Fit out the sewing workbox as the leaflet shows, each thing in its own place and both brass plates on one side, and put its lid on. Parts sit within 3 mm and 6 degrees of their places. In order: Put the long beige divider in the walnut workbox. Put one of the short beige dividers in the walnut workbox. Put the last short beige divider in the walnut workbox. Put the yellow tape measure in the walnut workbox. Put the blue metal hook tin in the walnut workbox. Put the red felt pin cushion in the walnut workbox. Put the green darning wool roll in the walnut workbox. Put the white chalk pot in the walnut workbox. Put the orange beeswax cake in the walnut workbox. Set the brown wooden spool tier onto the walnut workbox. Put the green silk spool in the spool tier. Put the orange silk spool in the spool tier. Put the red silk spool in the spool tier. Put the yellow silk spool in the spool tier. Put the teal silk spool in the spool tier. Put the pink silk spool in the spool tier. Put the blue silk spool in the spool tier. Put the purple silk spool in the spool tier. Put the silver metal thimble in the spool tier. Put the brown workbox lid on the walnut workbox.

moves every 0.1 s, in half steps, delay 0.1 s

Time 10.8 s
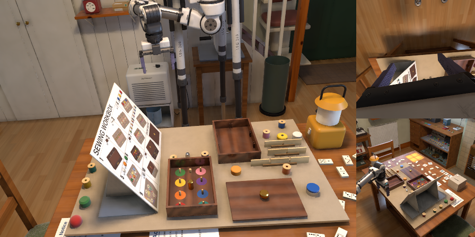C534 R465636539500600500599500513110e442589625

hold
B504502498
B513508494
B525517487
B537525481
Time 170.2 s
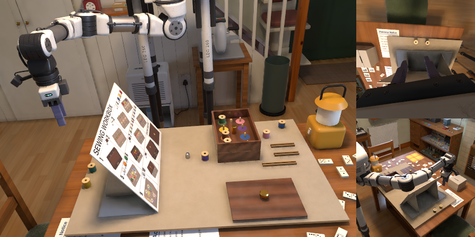C534 R398625437500600500473500596044e403578526

R502612498e490554504
R502614500e492558502
R500614500e496554500
R500614500e496556498
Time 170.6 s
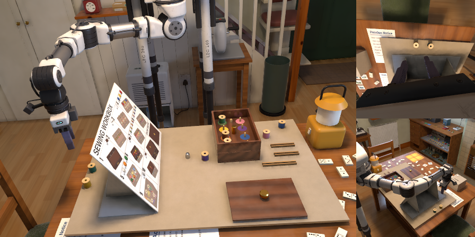C534 R398649437500600501473499596044e401589526

R500612500e502558498
R502602500e502554496
R502592500e506548496
R500566498e504534498
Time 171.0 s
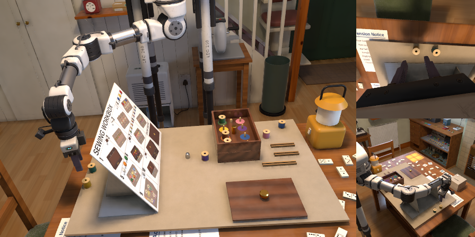C534 R398669437500600501473499596044e401601526

R500540498498500500500e504518498
R500522502
hold
R500504502
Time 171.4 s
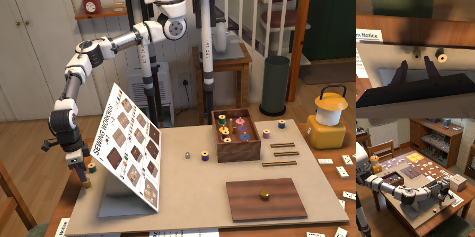C534 R398682436500600500473500596044e402606525

hold
R500502500
R498510500
R498522502
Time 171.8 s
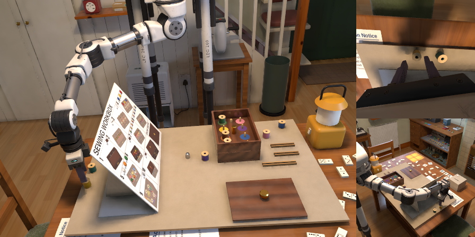C534 R398682437500600500473500596044e402606525

R498536502
R498540502
R500534502
R500524502
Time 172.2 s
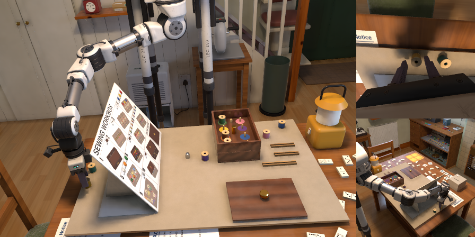C534 R398690437500600500473500596044e402610525

R500512500
hold
hold
R500500500500500500495
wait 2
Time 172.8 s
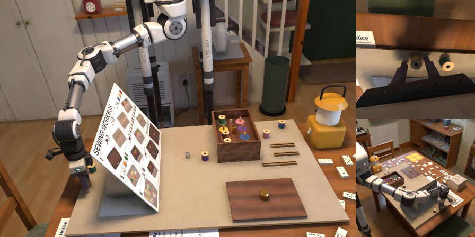C534 R398692437500600500473500596044e403612525

hold
R500500500500500500495
hold
R500500500500500500495
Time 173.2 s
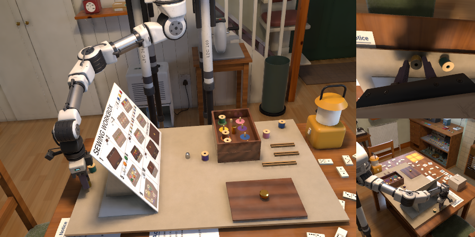C534 R398692437500600500473500596034e403612525

hold
R500500500500500500495
hold
R500500500500500500495
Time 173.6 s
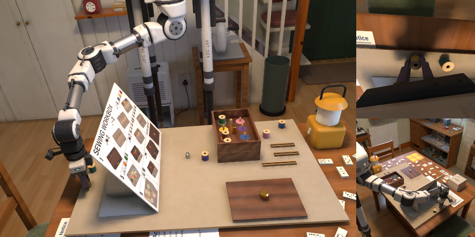C534 R398692437500600500473500596027e403612525

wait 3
R500482500
R500460500e494474504
R500428500e490454508
R498404500
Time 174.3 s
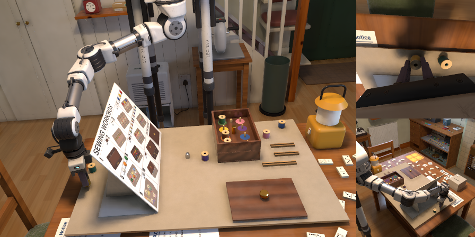C534 R398688437500600500473500596026e402610525

R500390500
R500388500e496444506
R500386500e498438504
R500386500e500440502
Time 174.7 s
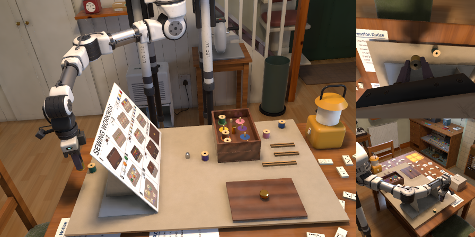C534 R398667437500600500473500596026e400599527

R500386500e502444500
R498384500e506440496
R502392502e506448498
R506396502e508450498
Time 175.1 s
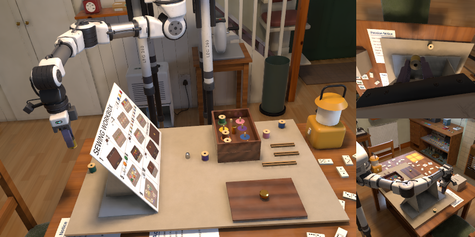C534 R398643437500600500473500596026e401586527

R514408504e508454500
R528422511e506460504
R545440520e502468514
R561456526e497474520
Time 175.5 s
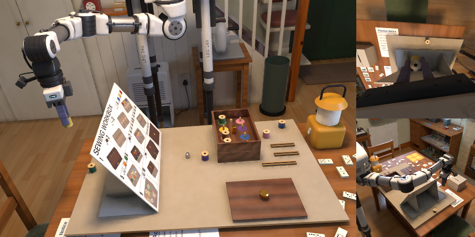C534 R401623438500600500473500596026e402577528

R577474533e495480522
R591488537e495484522
R599496539e495488520
R605500542e498490514
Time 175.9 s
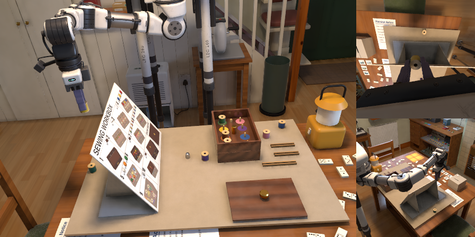C534 R416617445499600500473500596026e401572533

R607500544e500490510
R609500544e502488504
R609500544e506486496
R609502544e508486490
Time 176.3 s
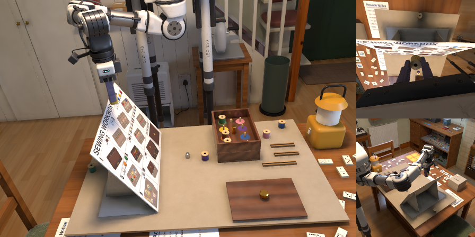C534 R438617453499600500473500596026e401569535

R607502544502502498500e513484482
R609500544e515482478
R607500544e519480473
R607500544e519500459
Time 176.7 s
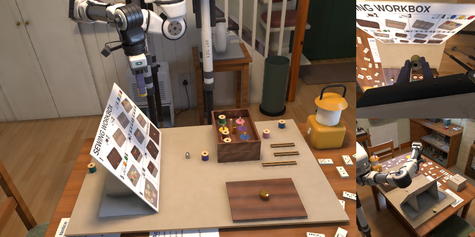C534 R460617463500600500474500597026e404565532

R607500542e520514447
R607500542
R607500542
R607500544e544494435
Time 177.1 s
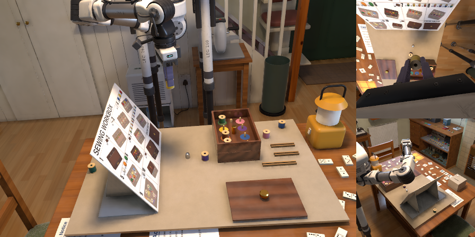C534 R483617471500600500474500597026e409565522

R607500544e550504428
R607502544
R603504541500502500500e567502426
R597510539e570512426
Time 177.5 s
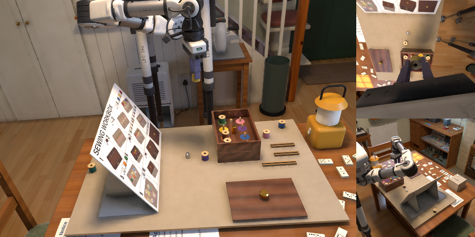C534 R505617480500600500474500597026e419564508

R581524535
R565540526500500498500
R545558518
R530574513
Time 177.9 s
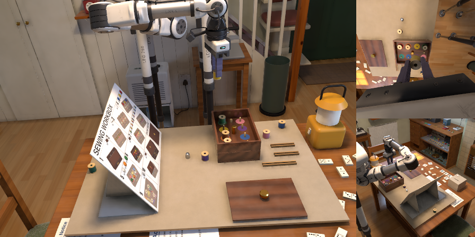C534 R522622488499600500475500597026e433566495

R514592506e513532478
R504604502e509538482
R500612500e507548482
R500612500e509552480
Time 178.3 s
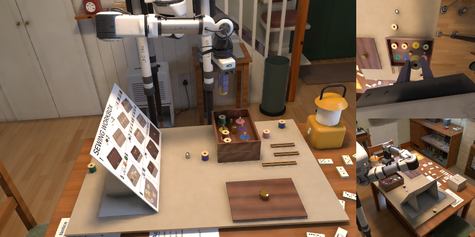C534 R526640489500600500475500597026e437573490

R500604500e507548484
R500590502
R500566500
R500542500
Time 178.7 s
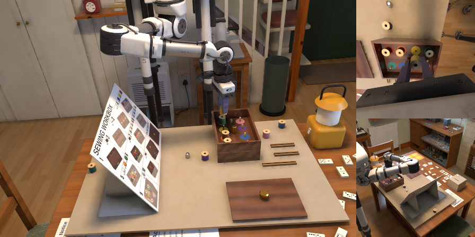C534 R526662489500600500475500597026e439583487

R500520500
hold
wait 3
R500502500
R500506500
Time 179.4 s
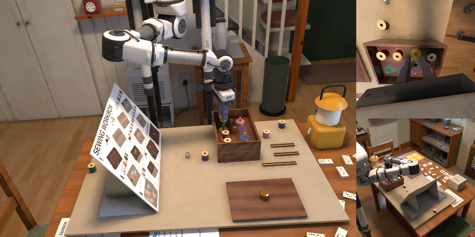C534 R526668489500600500475500597026e439587486

R500510500
R500512500
R500512500
R500512500
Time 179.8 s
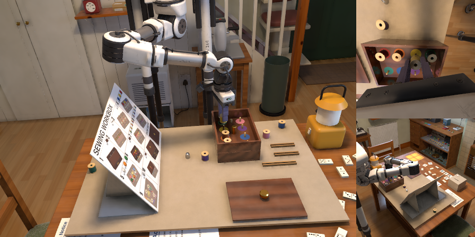C534 R526669489500600500475500597026e439588486

R500512500
R500512500
R500512500
R500512500
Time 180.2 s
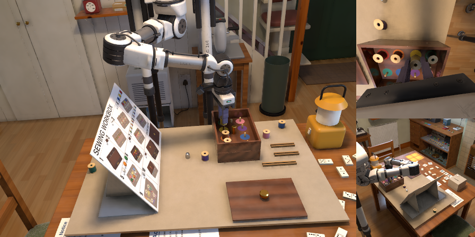C534 R526672489500600500475500597026e440589485

R500512500
R500512498e502500498
R500512500
R500512500
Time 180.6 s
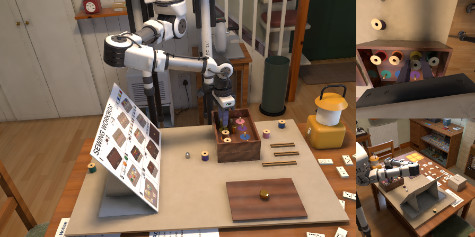C534 R526675489500600500475500597026e440590485

R500512500
R500512500
R500512500
R500512500
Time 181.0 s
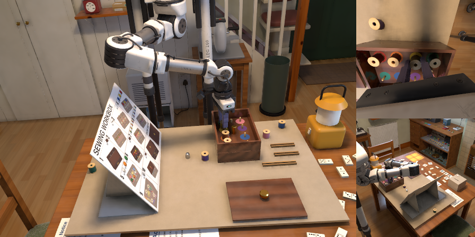C534 R526677489500600500475500597026e440592485

R500512500
R500508500
hold
hold
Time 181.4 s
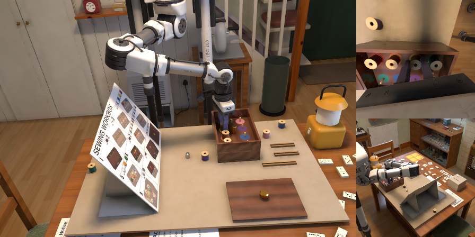C534 R526679489500600500475500597026e441593484

R500500500500500500514
R500500500500500500508
hold
hold
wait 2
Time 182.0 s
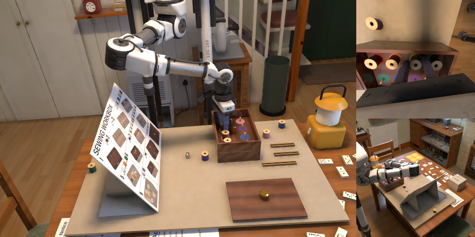C534 R526679489500600500475500597034e441593484

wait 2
R500482500
R500460500500500500510
R498432500e490458508
R498410500e488444512
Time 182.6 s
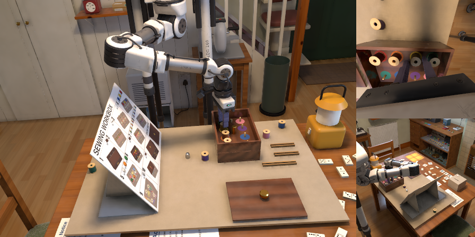C534 R526674489500600500475500597034e440591485

R500394500e485438516
R500390500e489442518
R500388500e489446518
R500388500e491446520
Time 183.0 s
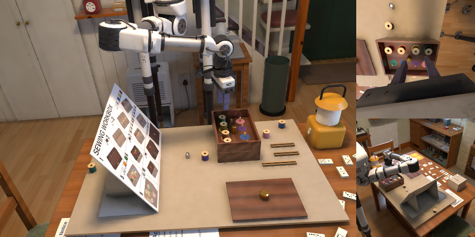C534 R526652489500600500475500597044e438579488

R498390498e491450520
R494396498e491456520
R484408495e483466523
R472422493e475474527
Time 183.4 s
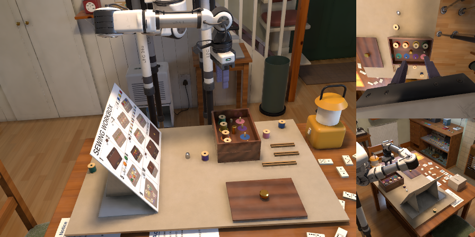C534 R525629489500600500475500597044e436569492

R454440486e461488535
R439456482e449498542
R421474479e436512550
R407488477e428522558
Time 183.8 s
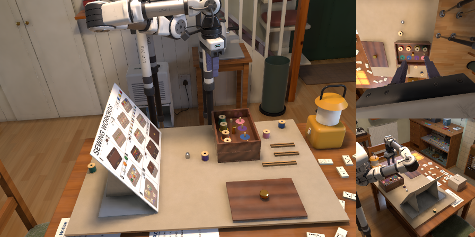C534 R517618487500600500475500597044e428565499

R397496473e426530566
R393500472e430532570
R391500470e438534570
R391500470e446532570
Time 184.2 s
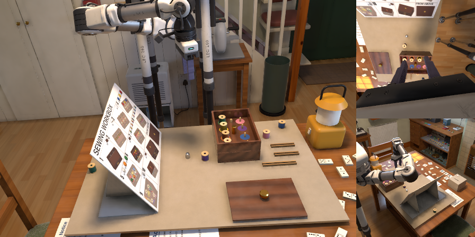C534 R494617481501600500475500597044e412571513

R391500472e453508576
R391500472e461490581
R391500472e468498573
R391500470e474508561
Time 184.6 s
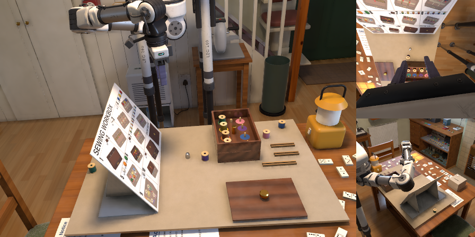C534 R471617475500600500475500597044e402574529

R391502470e482488561
R391500470e486486556
R391498472e489500542
R391500472e489512530
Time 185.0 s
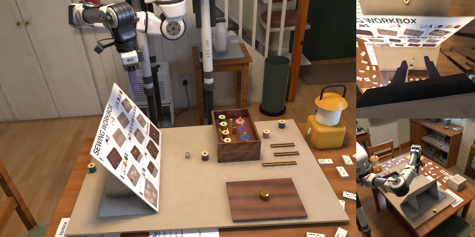C534 R448617469501600500475500597044e398574541

R391502470e491514522
R391500472e493512516
R393500472e496510508
R393502472e498508502
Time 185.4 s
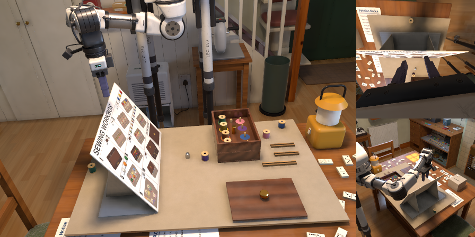C534 R425617463501600500475500597044e396576546

R401510473e498510496
R413518475e498514494
R431534480e498518492
R446552484
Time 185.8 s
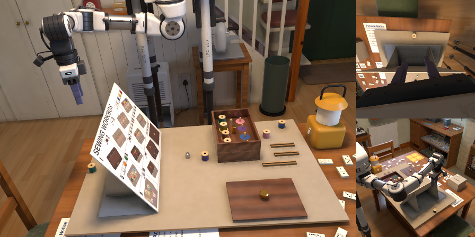C534 R405619458501600500475500597044e396579546

R466570489
R482586493
R494600498e492548506
R500608498e494550506
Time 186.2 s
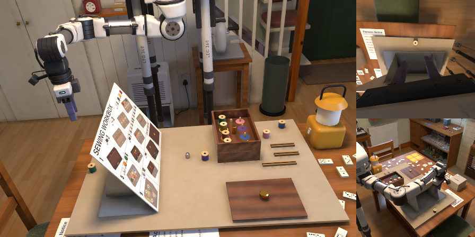C534 R399632457501600500475500597044e394587546

R502612500e496552506
R502612500
R500612500e502570502
R500610500
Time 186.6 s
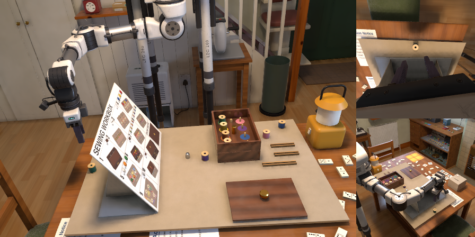C534 R399658457500600500475500597044e394598546

R500602500
R500588500
R502566500
R500542500
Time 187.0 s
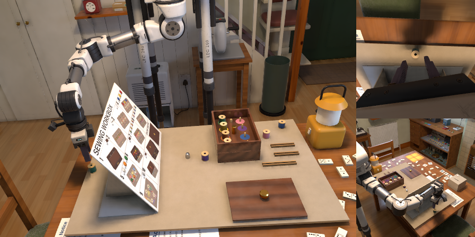C534 R399677457500600500475500597044e395611546

R500520500
hold
R500500500
hold
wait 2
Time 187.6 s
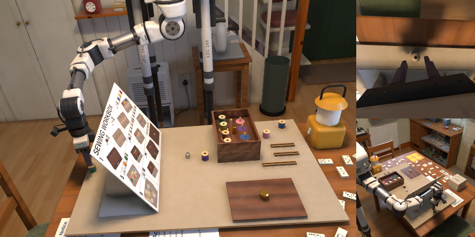C534 R398683457500600500475500597044e396614546

R500512500e500498498
R500524498
R500534498
R500538498
R498534500
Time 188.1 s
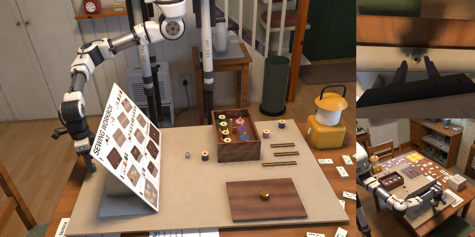C534 R398686456500600500475500597044e396615545

R498524500
R500512500
hold
hold
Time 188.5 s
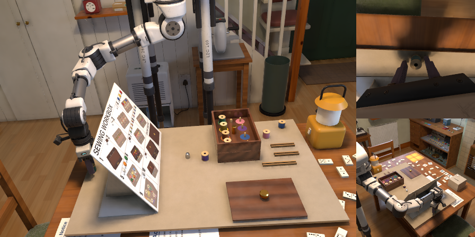C534 R398692456500600500475500597044e397618545

R500500500500502500495
hold
R500500500500500500500
R500500500500500500495
hold
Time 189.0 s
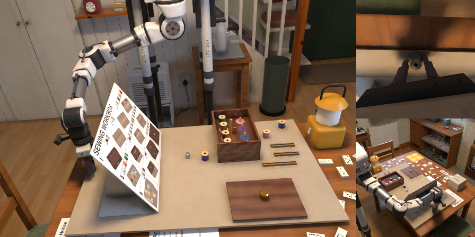C534 R398692456500600500476500597039e397618545

R500500500500500500495
hold
R500500500500500500495
hold
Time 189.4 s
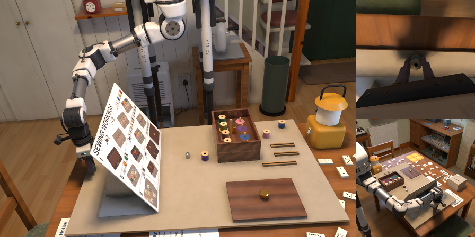C534 R398692456500600500476500597029e397618545

R500500500500500500495
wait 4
R500480500
R500458500
R500430500e490460506
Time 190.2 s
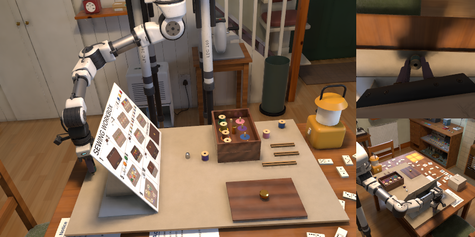C534 R398691456500600500476500597027e397618545

R500410502e490450506
R498392500e490444508
R500388500e494446504
R500388500e494442502
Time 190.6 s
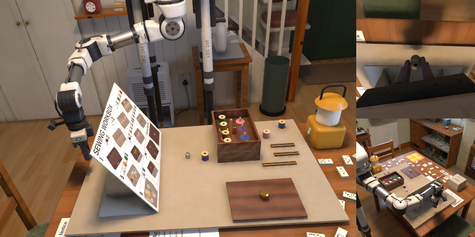C534 R398676456500600500476500597027e395608546

R500388500
R500388500
R500386500
R500390500e502442494
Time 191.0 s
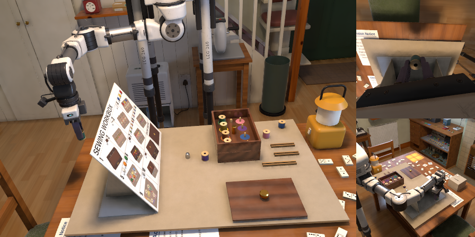C534 R398649456500600500476500597027e394597546

R504394500e504440494
R516406501e506448494
R528424503e506458494
R546440502500498500500e510444496
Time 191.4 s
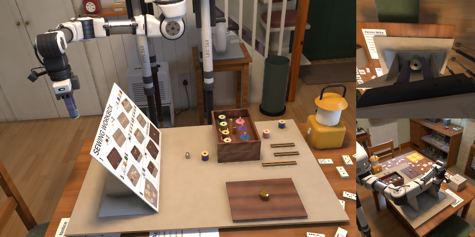C534 R400627457500600500476500597027e395585545

R562454502500496500500e510446498
R580472503500494500500e508464494
R594486503500492500500e506484486
R606496506500488498500e507492480
